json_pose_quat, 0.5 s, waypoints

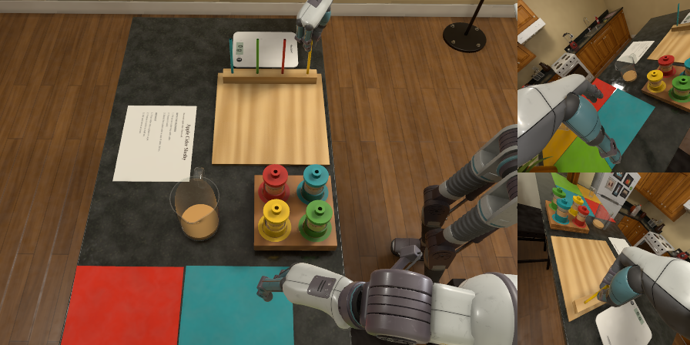R 631 -185 160, 0 0 -100, 62 78 0, 0, tips 21 47 154, 24 71 155, 9 54 84. L 598 639 297, 0 -1 -100, -95 32 0, 119, tips 21 14 152, 30 -130 154, 6 -130 154. Base. Camera 660 901 1125, 6 -54 -84, -99 -12 1
{"right": {"position": [0.631, -0.185, 0.160], "rotation": [0.002, 0.329, 0.944, 0.001], "gripper": 0.000, "thumb": [0.021, 0.047, 0.154], "index": [0.024, 0.071, 0.155], "middle": [0.009, 0.054, 0.084]}, "left": {"position": [0.598, 0.639, 0.297], "rotation": [0.004, 0.585, -0.811, 0.001], "gripper": 0.119, "thumb": [0.021, 0.014, 0.152], "index": [0.030, -0.130, 0.154], "middle": [0.006, -0.130, 0.154]}, "base": [0.000, 0.000, 0.000]}

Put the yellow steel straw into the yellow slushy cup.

{"right": {"position": [0.631, -0.183, 0.185], "thumb": [0.021, 0.053, 0.152], "index": [0.025, 0.064, 0.153], "middle": [0.008, 0.054, 0.084]}, "left": {"position": [0.598, 0.639, 0.296]}}
